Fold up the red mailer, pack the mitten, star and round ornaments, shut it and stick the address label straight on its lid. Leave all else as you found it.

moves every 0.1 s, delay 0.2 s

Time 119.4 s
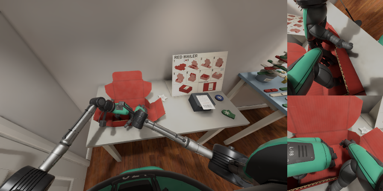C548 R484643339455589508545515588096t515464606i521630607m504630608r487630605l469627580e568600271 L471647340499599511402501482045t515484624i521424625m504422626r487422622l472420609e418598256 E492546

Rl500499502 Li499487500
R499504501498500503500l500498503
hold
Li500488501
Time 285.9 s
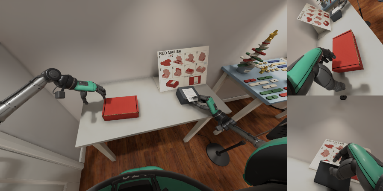C549 R585632363432537563494411545006t515532625i515563626m506543574r490540566l479539560e602584264 L433614349500600500411500455079t515501624i521406626m504406625r487405622l472406607e386567261 E492546

Rt500505500i501495500
Rt500505500i501494500
Rt500505500i500497500
Rt500504498i500495498m500500499l500500499
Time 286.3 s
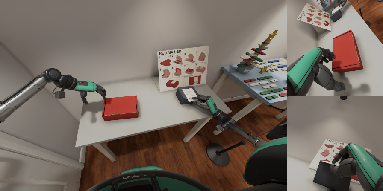C549 R585632363432537563493411545000t515538625i516557626m506543574r490540566l479539560e602584264 L433614349500600500411500455079t515501624i521406626m504406625r487405622l472406607e386567261 E492546

Rt501510496i502489495m500500497r500500497l500500498
Rt502515493i503483492l501500497
R501500500t502513494i503484493m500500497r500500497
R501495499t502513494i503484493m500500497r500500497l501501497
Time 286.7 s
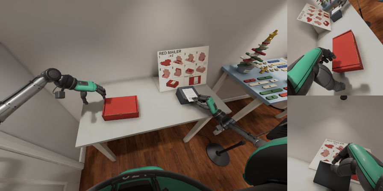C549 R585632363432537563493411545000t515541624i516555626m506544573r490540565l479539559e602584264 L433614349500600500411500455079t515501624i521406626m504406625r487405622l472406607e386567261 E492546

R502489499m500500497r500500497
R502481499m500500497r500500497l500500498
R502473499m500500497r500500497l500500498
R501465499t501506498i502490496m500500497l500500498
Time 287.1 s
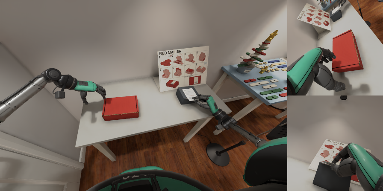C549 R585630363432537563493411545000t515543623i516554625m506544569r490540561l479540555e604583262 L433614349500600500411500455079t515501624i521406626m504406625r487405622l472406607e386567261 E492546

R500459499t500502500i501494498m500500497r500501497l500501498
R493458499500500501500m500500497l500501498
R483460498501501501500t500503499m500501498
R465473495502501502500i501495498r499502499l500501499
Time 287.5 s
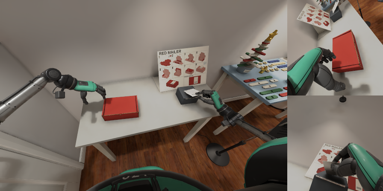C549 R586617363432538563492411545000t516543623i517553625m506544566r490540558l479540553e612575257 L433614349500600500411500455079t515501624i521406626m504406625r487405622l472406607e386567261 E492546

R449486492502501503500
R439496491502500503500t500505498i501494498
R436499491502500503500i500495498
R436501490502501503500t500506498i501493498e482526493
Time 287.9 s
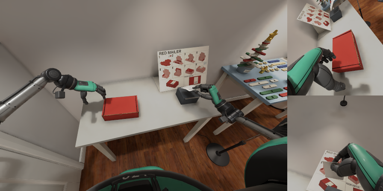C549 R572605361432535564495410544000t515542623i517553625m506545564r490542556l478541551e616570250 L433614349500600500411500455079t515501624i521406626m504406625r487405622l472406607e386567261 E492546

R436501490502501503500t501508498i502491497m500500499
R436501490502501502500t501509497i502489496
R436501491502501502500t501511496i502488495
R435501491502500502500t501512495i502486494
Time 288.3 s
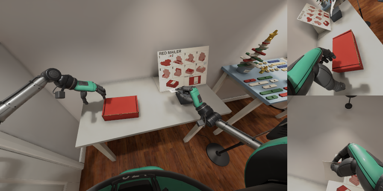C549 R546606358432531566499409542000t515542623i517553625m506545564r490543556l478542551e609581247 L433614349500600500411500455079t515501624i521406626m504406625r487405622l472406607e386567261 E492546

R435502490502500503500t501513495
R436501491503500503500t502514495i503485494
R436501491502501503500i503485494
R436501491502501502500t501513495
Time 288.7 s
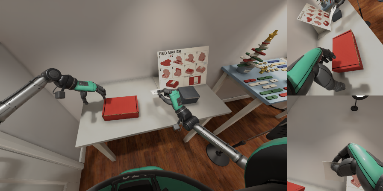C549 R520606355431527568502408539000t515543623i517553625m507545563r490543556l478542551e594594246 L433614349500600500411500455079t515501624i521406626m504406625r487405622l472406607e386567261 E492546

R437503490502501502500
R442506491
R448510493501500501500
R455514495
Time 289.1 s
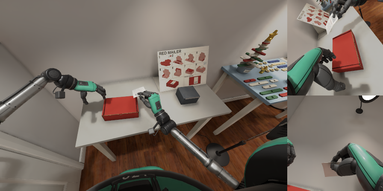C549 R494607351432522569506407536000t516543623i520553625m507545563r490543556l478542551e575604246 L433614349500600500411500455079t515501624i521406626m504406625r487405622l472406607e386567261 E492546

R462516496t501511496i499487494
R477511498t501506498i498492497r500501499
Rt501504499i498494498
R500500500t502506498i500493497
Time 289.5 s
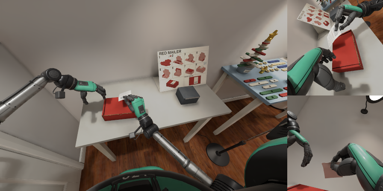C549 R475613350432521570508407535000t516543623i519553625m507545563r490543556l478542551e559607248 L433614349500600500411500455079t515501624i521406626m504406625r487405622l472406607e386567261 E492546

Rt503505498i501494497r500500501
R501502499500500501500i501494498 L503500501500501500500t500497500i500502500m500503500r500503500l500503501
R500510496499503506500m500500501 L515502507499504502500t500492500i500507500m500509500r500509500l500509502
R498519493499506510500 L529504514497508503500t500488500i500511500m500512500r500512500l500512501
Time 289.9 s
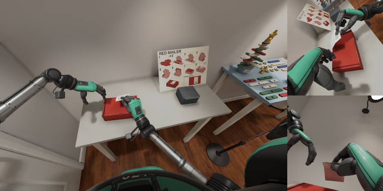C549 R472614349431521570507407535000t515542624i516553625m507545563r490543556l478542551e557607249 L433614349500600500411500455079t515501624i521406626m504406625r487405622l472406607e386567261 E492546

R499520493499505507500t502506498i501493497 L537505519497511504500t500488500i500511500m500512500r500512500l500510500
R500516496499503503500 L538506520497511504500t500489500i500511500m500512500r500512500
R501513497498501500500i501494498 L538506519497511505500t500490500i500512500m500512500r500512500l499507499
R500512496496500500500 L538506519497511504500t500490500i500512500m500512500r500512500l500510500
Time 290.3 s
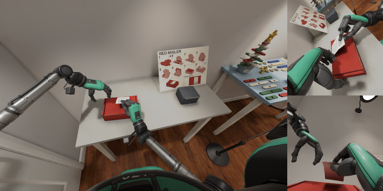C549 R472620347434515573518408535000t516542624i517553625m507545564r490543557l478542551e552607247 L442615354497600497407496464057t515489624i521417626m504418625r487418622l473420610e394569270 E492546

R501512495495500499500 L536507518498510504500t500490500i500506500m500505500r500505500l500504500
R501511495495500499500 L534511517498509504500t500497500i500506500m500504500r500504500l500505500
R501511496495500499500 L524521511499507503500t500496500m500502500
R500510497495500499500 L513528505499504501500t500497499i500503499m500501500
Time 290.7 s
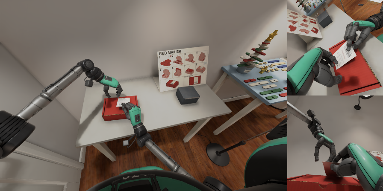C549 R472625346434519573518410539000t516542624i517553625m507545564r490543557l478542551e551607246 L458618361490599494403489479031t515477625i521430626m504432625r487431622l473429609e409568284 E492546

R500507498 L503526501t501487497i500507498m500504499
L501517500501500500500t500498500i500502500m500501500
L500512500t501493498i500504499m500502499
L500510500t500505502i500497501m500499501
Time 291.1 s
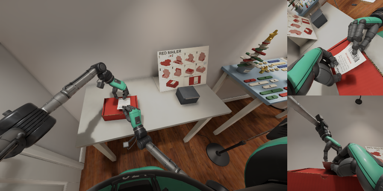C549 R472630344435524572517412545000t516542624i517553625m507545564r490543557l478542551e551607244 L464628364487599492402486486021t515471624i521435625m504434625r487433622l472432609e419569289 E492546

L500507500t500504501
Li500494502m500497502
Rt502507498i501492497 Lm500495502
Rt502509497i501490496m500500499r500500499 L498505499499500501500i500493502
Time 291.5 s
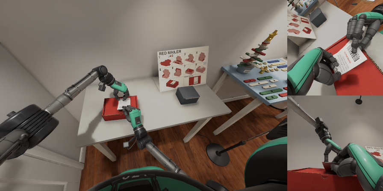C549 R473630345435524572517412545000t515542624i517553625m507545564r490543557l478542551e551607245 L465631364488599493402487486018t515471624i521438624m504437624r487433622l472432609e420570289 E492546

Rt503511496i502489495 Li500492502m499494503
Rt502506498i501494498 Li501491502m499494503
R500499500t501502499i501498499 L498507500m499493503
R500498500t500499500i500501500m500500501r500500501 L498508500i501490502
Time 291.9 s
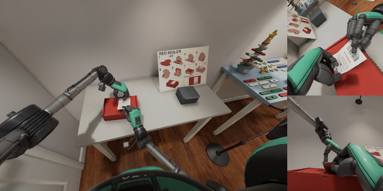C549 R473630345435524572517412545000t515542624i516553625m507545563r490543556l478542551e551607244 L465631364488599493402487486020t515472624i521438625m504437624r487433622l472432609e420570289 E492546

R500497500t500498500i499501500 Lm500493504
R500497500t501498500i499503500 Li500490502m500492504
R500497500t501498500i499503500 Li500489502
Rt502495500i499506500m500499501r500499501l500499501 L499509499i500489502m499491504
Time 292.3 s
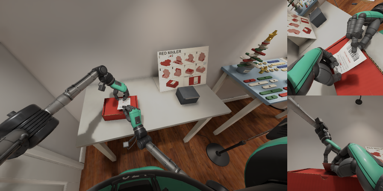C549 R473629345435524572517412545000t514540624i516554625m507545564r490543557l478542551e551607244 L465631364488599494402487486020t515472624i521437625m504436624r487433622l472432609e420570290 E492546

R500498501t503494500i499506501m500499505r500500503l500499504 Li501489502
Rt503494500m500500504r500498506l500499503 Li501488502m499490504
Rt504495500m500500504r500499504l501499505
Rt505497500i500501500m500501504r500500503l501499504 Lm499489504
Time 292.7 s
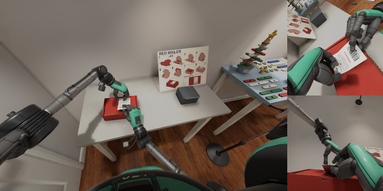C549 R473628345435524572517412545003t512534624i516559625m507544566r490542558l478541553e551607244 L465631364488599494402487486021t515472624i521436625m504436624r487433622l472432609e420570290 E492546

Rt505498500m500500502r500500502l501499504 Li501487502
Rm499500502r500500502l500500502 Lm499488505
R499500500t505500500m499500502 Li501487502
R499500499r500499501l500500501
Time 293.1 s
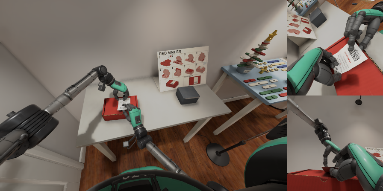C549 R473628345435524572517412544009t513529624i515562626m507545571r490542563l479539558e552607244 L465631364488599494402487486021t515472624i521436625m504436624r487433622l472432609e420570290 E492546

R500500497t505501501m500500502r500499501 Li501488502m500487505
R500500496r500499501
R500500495t505503500m500499501
R500500494r500500501 Lm499487504
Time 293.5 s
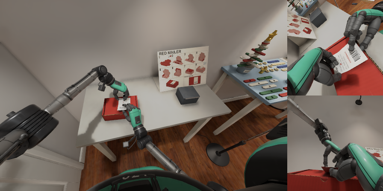C549 R473628344435524572517412544010t514529624i516562626m506544573r490541565l478539559e552607244 L465630364488599494402487486023t515472624i521433625m504435625r487433622l472432609e420570290 E492546

R501500493t506504499 Lm499486504
R501500491
R501500489
R501499487t507504499 Li500492501m499487504
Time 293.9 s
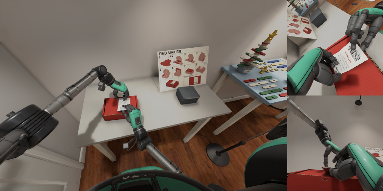C549 R473628343435524572517412544008t514529625i516562626m506544574r490540566l479539560e552607242 L465630364488599494402487486023t515472624i522433625m504435625r487433622l472432609e420570289 E492546

R501499487t508504499
R501500491 Li499496501m499491503
Rt506503499 Li499498501m500492503
Li498499501
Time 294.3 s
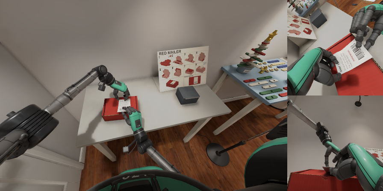C549 R473628339435524572517412544006t515531624i516562626m506544574r490540566l479539560e553607239 L465630364488599494402488486027t515472624i522429626m504432626r487433622l472432609e420570290 E492546

Rt499500500 Li499499501m500493503
Rt496498501 Li499500501
Rt495498501 Li499501500
R500501503 Li499501500m500494503
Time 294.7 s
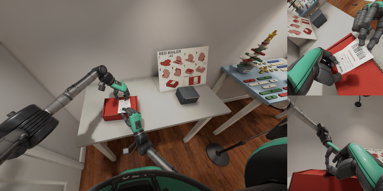C548 R473628338435524572517412544004t520534624i516562626m506544574r490540566l479539560e553607238 L465630365489599494402488486026t515472624i521430626m504432626r487433622l472432609e420570290 E492546

R499502504 Li499501500
R499502504 Li499502500
hold
Li500502499m501493502
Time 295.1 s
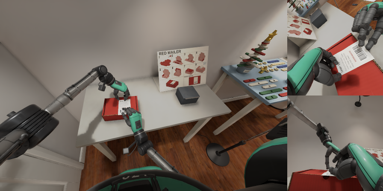C548 R473628338435524572517412545006t515532625i516562626m506544574r490540566l479539560e553607239 L465630365489599494402488486025t515472624i521431626m504433626r487433622l472432609e420570290 E492546

Li500502499
R500500501 L496509499i500502499m501494502
R501501497 L497502497i500502500m500494503
R503503493 L493496494499501502500
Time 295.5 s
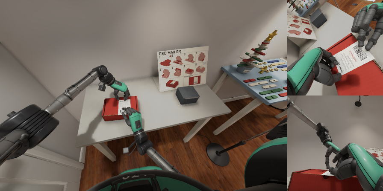C549 R473628338435524572517412545006t515532625i516562626m506544574r490540566l479539560e553607239 L465630365489599494402488486024t515472624i521433625m504433625r487433622l472432609e420570290 E492546

R504508493 L479495487
R505512496 L465496481i500499500m500498501e468500483
R503512499 L463500481499500500500m500504498
R500510501 L471504486m500506498
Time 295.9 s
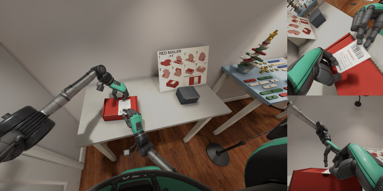C549 R474629336435524572517412545006t515532625i516562626m506544574r490540566l479539560e554607236 L462629362487599494402486487026t515472624i521435625m504428628r487433622l472432609e416570287 E492546

R499506503 L485509493m500505498
R500503504 L495509498
R500500504500500501500 L500507500
R500501504
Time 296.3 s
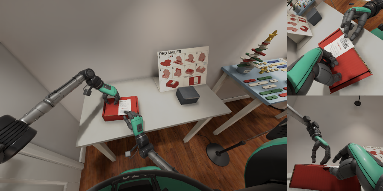C549 R475634336435524572517412545006t515532625i516562626m506544574r490540566l479539560e554607239 L450631357487599494402486487024t515472624i521434625m504433626r487433622l472432609e407571281 E492546

hold
hold
hold
Li501498501m499497502
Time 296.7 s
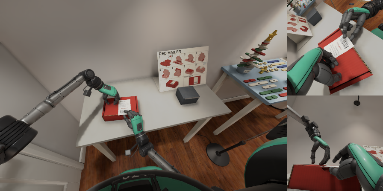C549 R475634337434523572518412544006t515532625i516562626m506544574r490540566l479539560e553607241 L450631357487599494402487488022t515472624i521435625m504435624r487433622l472432609e407572282 E492546

hold
R499500500
R499499500t499499500
Lm500496502
R500500500
hold
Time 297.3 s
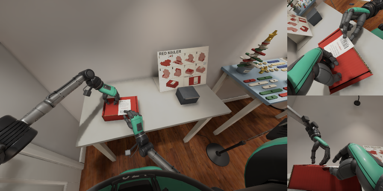C549 R475634337435523572518412545006t515531625i516562626m506544574r490540566l479539560e553607240 L450631357487599494402487488022t515472624i521435625m504435625r487433622l472432609e407572282 E492546

Li500497500
R500499501 Lm500495502
R500498502
R500496502 Li500497501
R500494502 Lm499495503
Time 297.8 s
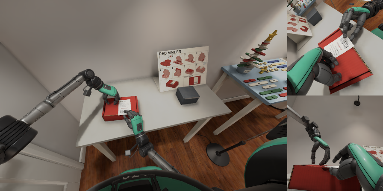C549 R475634337435523572518412545007t515531625i516562626m506544574r490540566l479539560e553607240 L450631357487599494402487488022t515472624i521434625m504435625r487433622l472432609e407572282 E492546

R500493501t501501500
R499494502
R499495503 Lm500494503
R499495503
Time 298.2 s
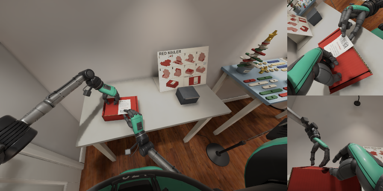C549 R475631338435523572518412545008t515530625i516562626m506544574r490540566l479539560e554607239 L450631357487599494402487488023t515472624i521434625m504435625r487433622l472432609e407572282 E492546

R499495504t500503499
R499497504t500501500 Li500498501
R499498505
R499499506
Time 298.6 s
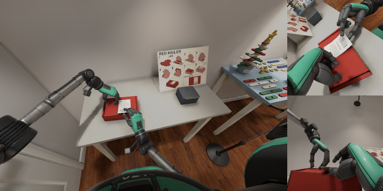C549 R475629338435523572518412545006t516531625i516562626m506544574r490540566l479539560e554607239 L450631357487599494402487488023t515472624i521434625m504435625r487433622l472432609e407571282 E492546

R499500505 Lm500493503
hold
R500501501
Li500499500
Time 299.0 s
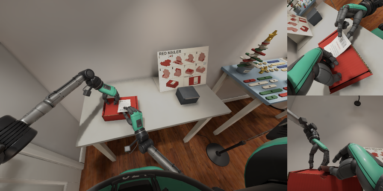C549 R474629340435523572518412544006t516532625i516562626m506544574r490540566l479539560e554607240 L450631357487599494402487488023t515472624i521434626m504435625r487433622l472432609e407571282 E492546

Rt499502500i500498500
R500501502t500506500i501494500
R500501504t500506500 Li500499500
R499501504t500506500i501493500 Lm500492503
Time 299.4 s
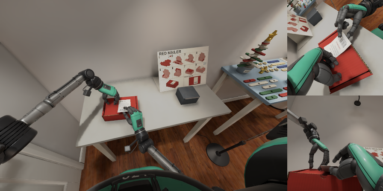C549 R475629340435523572518412545006t515532625i516561626m506543574r490540566l479539560e554607240 L450631357487599494402487487023t515472624i521434626m504435625r487433622l472432609e407571282 E492546

R499500503t499506500i500494500
Rt500503499 Li500499500
Rt500508497i501491497r500500499l500500499
Rt501514495i502486495m500500497r500500497l500500497
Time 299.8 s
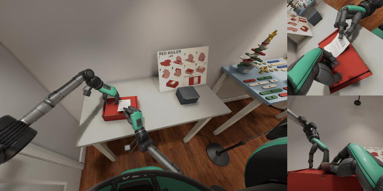C549 R474629341435523572518412545000t515539625i516554626m506543574r490540566l479539560e553607241 L450631357487599494402487487023t515472624i521434626m504435625r487433622l472432609e407571282 E492546

Rt502521492i503483493l501500497
Rt503522492i503485494m500500497r500500497 Lm500491503
Rm500500497r500500497l501501498
Rm500500497l501500498 Li500500499
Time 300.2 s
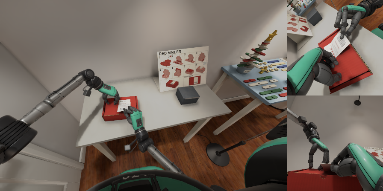C549 R474629341435523572518412545000t515539625i517550625m506544572r490540564l479539557e553607241 L450631357487599494402487487023t515472624i521433625m504435625r487433622l472432609e407571282 E492546

Rt502517494i502489496m501500497r500500497l500500498 Li500501500
Rt502511496i501495498m501500497r500500497l500500498
R500499501t502510497i501496499m500500497l500500498
R500497502t502511496i501495498m500500497r500501498l500501498 Lm499491504
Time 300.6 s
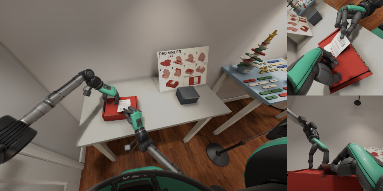C549 R474629341435523572518412545000t515540625i517549625m506544568r490540561l479540555e553607241 L450631357487599494402487487023t515472624i521434625m504434625r487433622l472432609e407571281 E492546

R499495502m500501498
R499494502i501493497
R499495503t502508497m500501499r499501499l500501499
R500495504t502508498i501491497
